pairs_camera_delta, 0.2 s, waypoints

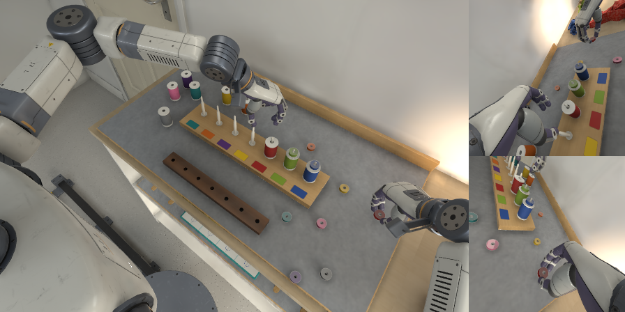R 350 137 640, 2 57 82, -11 -82 56, 17, tips 15 30 124, 24 62 125, 6 62 125, -10 40 62, -21 40 55. L 80 -94 716, 2 57 82, -98 16 -8, 43, tips 16 -18 125, 23 -76 125, 6 -76 125, -10 -41 64, -21 -39 58. Camera 672, -2 -57 -82

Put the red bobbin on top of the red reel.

R: position x=-29 y=-41 z=-21 rotation rx=+0.6 ry=+0.5 rz=-0.3 grip=-14 thumb thumb_x=+1 thumb_y=+10 thumb_z=-3 index index_x=-1 index_y=-6 index_z=-2 middle middle_x=+0 middle_y=-5 middle_z=-2 ring ring_x=+0 ring_y=+0 ring_z=-3 little little_x=+0 little_y=+0 little_z=-1 | L: position x=-23 y=-38 z=+24 rotation rx=-0.1 ry=-0.5 rz=+0.2 grip=+1 thumb thumb_x=+0 thumb_y=+0 thumb_z=+0 index index_x=+0 index_y=+0 index_z=+0 middle middle_x=+0 middle_y=+0 middle_z=+0 ring ring_x=+0 ring_y=+0 ring_z=+1 little little_x=+0 little_y=+0 little_z=+0
